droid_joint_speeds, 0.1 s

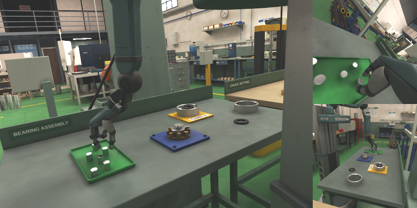R joints -56 83 93 -33 0, 336 440 39, 0 0 -100, 56 83 0, 17, tips 15 24 125, 16 69 125, 6 43 74. Torso joints 969. Base. Camera -348 425 318, 94 -24 -23, -27 -96 -9

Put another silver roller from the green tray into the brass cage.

[0.00, 0.06, -0.07, 0.02, 0.00, 0.90, 0.000, 0.000, 0.000, 0.000, 0.000, 0.000, 0.000, 0.000, 0.000, 0.000, 0.000, 0.000, 0.00]
